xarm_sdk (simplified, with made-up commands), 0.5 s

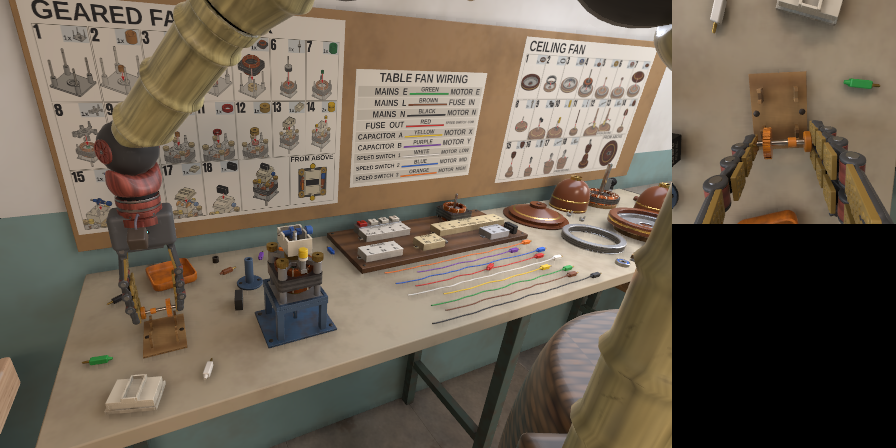R 366 674 52, 0 0 -100, -42 91 0, 55. Camera -174 368 459, 91 -1 -41, 1 -100 4
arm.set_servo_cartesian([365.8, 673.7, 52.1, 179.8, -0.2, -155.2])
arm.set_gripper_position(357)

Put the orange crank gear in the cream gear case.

arm.set_servo_cartesian([369.5, 624.3, 143.6, 179.9, -0.3, -155.2])
arm.set_gripper_position(285)
